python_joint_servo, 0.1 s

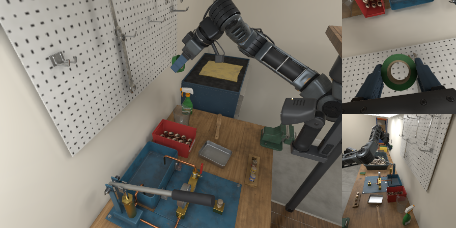R joints 27 107 -60 98 73 -104 67, 888 164 625, 63 0 -78, 0 100 0, 61. Torso joints 421. Camera 640 778 917, 33 -71 -62, -91 -41 -2
arm.servo_j([0.471, 1.861, -1.053, 1.714, 1.276, -1.818, 1.168])
arm.gripper.move(0.061)
torso.move(0.421)

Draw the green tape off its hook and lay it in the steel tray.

arm.servo_j([0.572, 1.833, -1.099, 1.858, 1.361, -1.777, 1.251])
arm.gripper.move(0.051)
torso.move(0.423)
